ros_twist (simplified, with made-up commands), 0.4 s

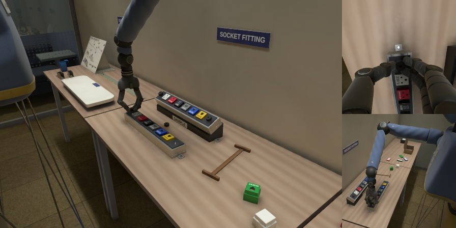R 611 146 854, 0 0 -100, 98 -18 0, 13, tips 0 -18 176, 15 19 178, -15 16 178. Base. Camera 92 -992 1396, 51 75 -43, 82 -58 -4

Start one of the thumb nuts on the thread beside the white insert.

twist: {linear: {x: -0.001, y: 0.001, z: -0.006}, angular: {x: 0.00, y: 0.00, z: 0.00}}
gripper: {position: 0.000}
thumb: {thumb_x: 0.000, thumb_y: 0.000, thumb_z: 0.000}
index: {index_x: 0.000, index_y: 0.000, index_z: 0.000}
middle: {middle_x: 0.000, middle_y: 0.000, middle_z: 0.000}
cmd_vel: {linear: {x: 0.000, y: 0.000}, angular: {z: 0.000}}
